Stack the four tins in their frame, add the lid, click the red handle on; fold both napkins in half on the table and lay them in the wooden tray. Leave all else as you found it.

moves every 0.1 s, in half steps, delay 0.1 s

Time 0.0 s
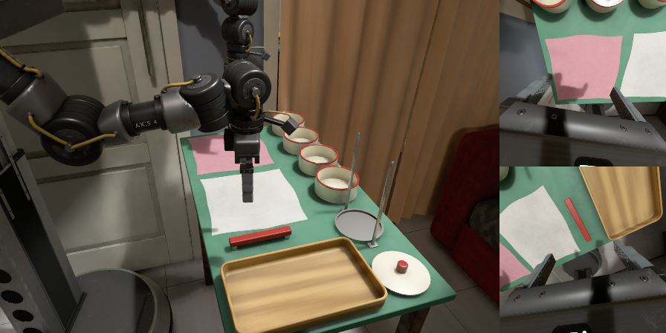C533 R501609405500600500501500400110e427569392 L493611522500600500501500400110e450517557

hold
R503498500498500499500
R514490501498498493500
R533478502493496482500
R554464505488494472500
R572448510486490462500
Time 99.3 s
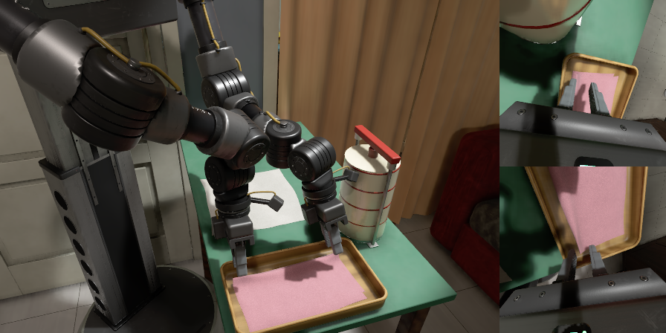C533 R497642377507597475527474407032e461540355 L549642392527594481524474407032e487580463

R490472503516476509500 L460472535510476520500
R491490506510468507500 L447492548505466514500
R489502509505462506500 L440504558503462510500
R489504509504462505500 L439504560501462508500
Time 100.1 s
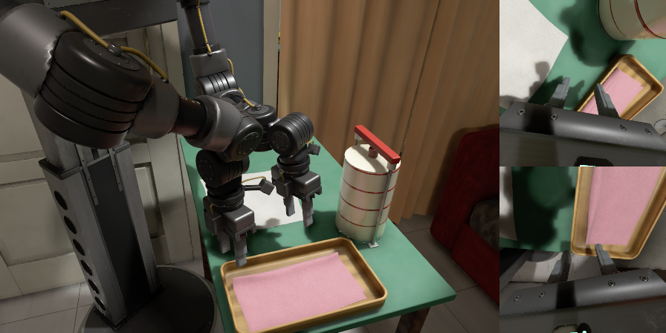C533 R493637380505599490565489425046e461534345 L529637410513599494564487424046e479584476

R487504508504462505500 L440506555501462508500
R487504508505462504500 L440504555500462510500
R487504508505462504500 L440504555500462510500
R488504506505462506500 L438504554501464508500e474502556
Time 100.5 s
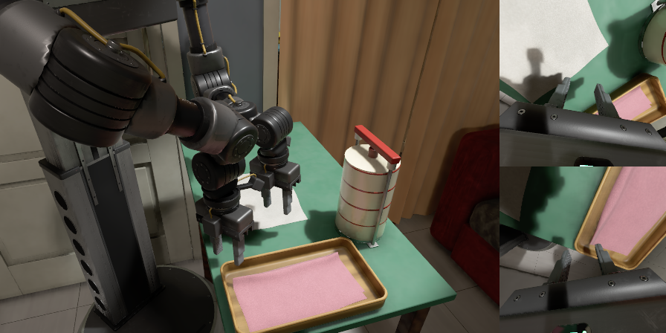C533 R491638381504600495582494444046e461532344 L517638421508600497582492444046e475586488

R487504508505462506500 L439506552501464508500e474500556
R490504507505464504500 L442506552501464508500e475500551
R491502506503472502500 L454504543502470507500e479498542
R493502502503478502500 L465502531501478506500e485496531
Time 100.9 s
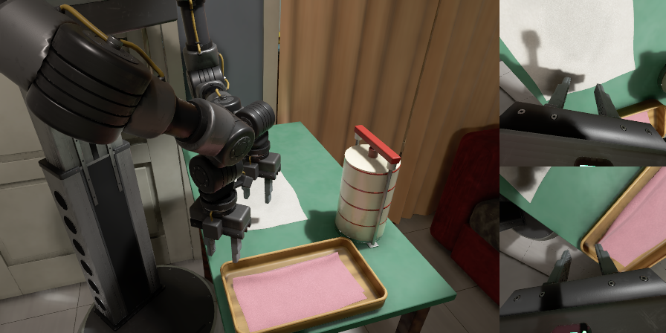C533 R488639383501600499594499467046e461531343 L505639432502600499594497467046e470586499

R496500502 L481500516500488503500e491498516
hold
L500500500
hold
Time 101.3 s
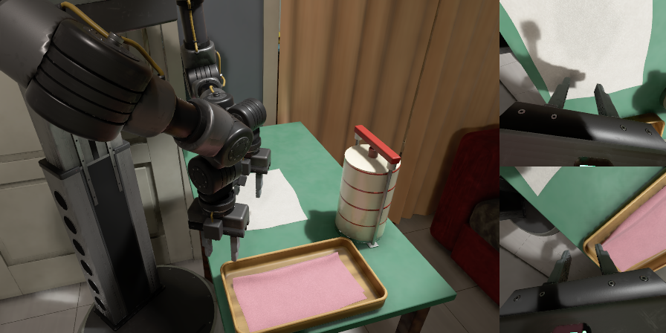C533 R487639383500600500597500476046e461531343 L500639436500600500597500477046e467585503

hold
B500500503
B500500514
B500500531
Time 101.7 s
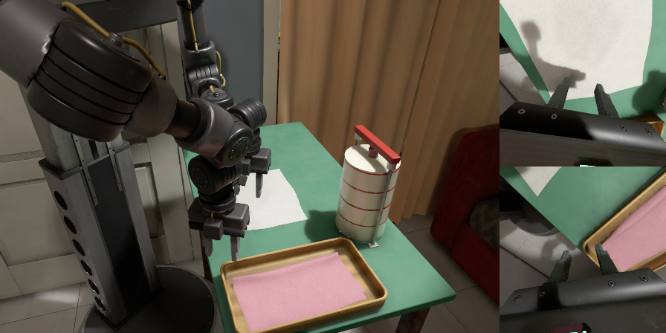C533 R488639383500600500597500477046e462530343 L500639436500600500597500477046e467585503

R500500503 L500500503 B500500548
R502500504499498502500 B500500560
B500500568
L500500503 B500500573
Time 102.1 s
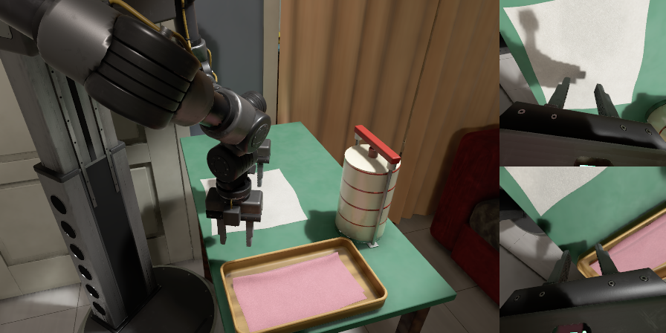C533 R496639395500600500600500491046e474531350 L501639449500600500600500491046e460585510

B500500575
R500500500 B500500572
B500500564
B500500554
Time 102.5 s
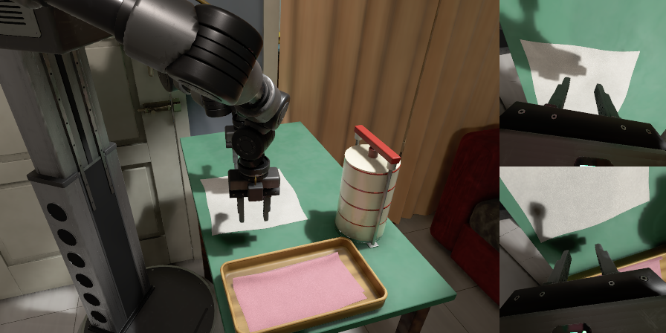C533 R505639414500600500599500512046e492530366 L498639468500600500599500511046e446585519

R498500499 B500500541
L500500497 B500500523
R498500496
R499500494 L501500496
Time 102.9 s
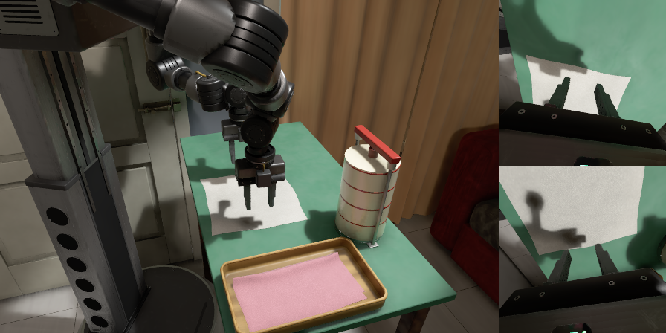C533 R508639424500600500598501522046e502531377 L496640477500600500598500522046e437585522

hold
hold
hold
R500522500 L500522500
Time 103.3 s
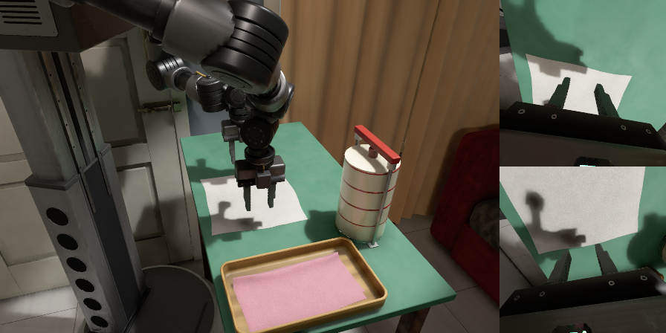C533 R508639423500600500598500522046e502531376 L496640476500600500598500521046e437585522

R502546497e481540506 L500546497500498500500
R504562495e472556507 L498562496
R504562495501500498500 L500560497
R501550498 L498550499
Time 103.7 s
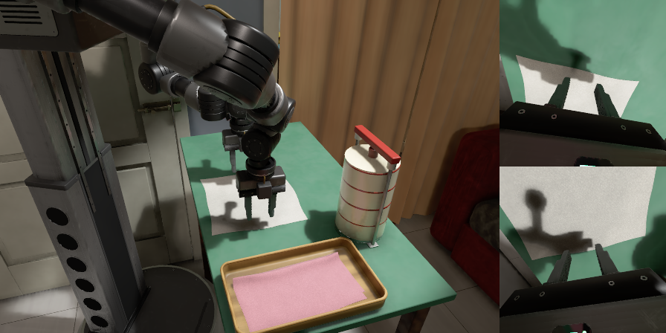C533 R508648423499600500598501522046e499537377 L496649476500600500598500522046e433586516

R500532500 L500532500
R499516502 L499516502
hold
R499506502500500500490 L500506500500500500490
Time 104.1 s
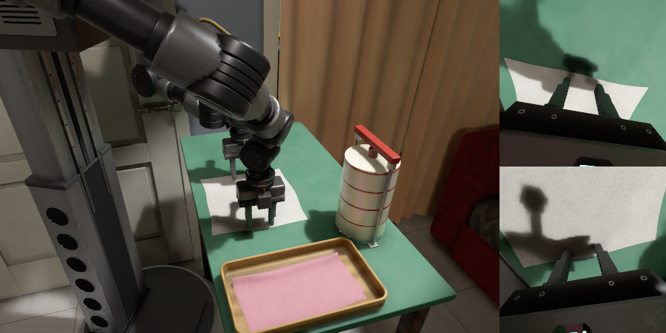C533 R508654422500600500598500522046e496542379 L496654476500600500598500522046e430586509

R499506502500500500490 L500506500502500501490
R499506502500500500490 L500506500500500500490
L500506503500500500490
R502506501500500500490 L499506502500500500490
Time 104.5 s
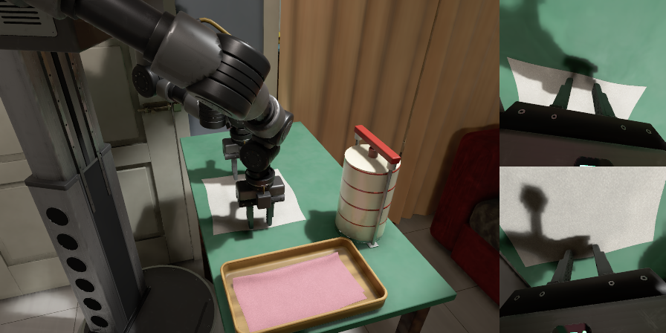C533 R508654422500600500598500522037e496542379 L496654476500600500598500522037e431586509

R502506501500500500490 L500506503500500500490
R502506501500500500490 L500506503500500500490
R500506500500500500490 L502506501500500500490
R500506500500500500490 L500506500500500500490
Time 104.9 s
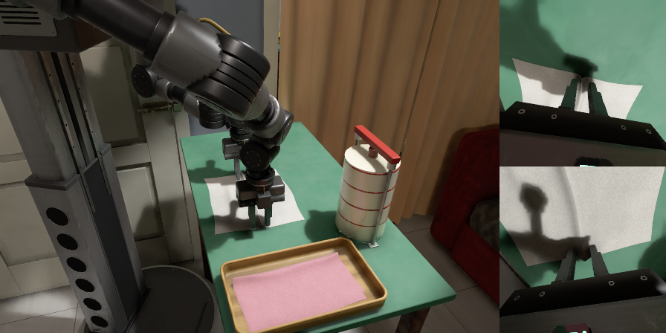C533 R508654423500600500597500522020e496542380 L496654476500600500598500522019e430586509

R501506498500500500491 L502506501500500500491
R501506498500500500491 L500506503500500500494
R503506500500500500495 L502506501500500500495
R501506498500500500495
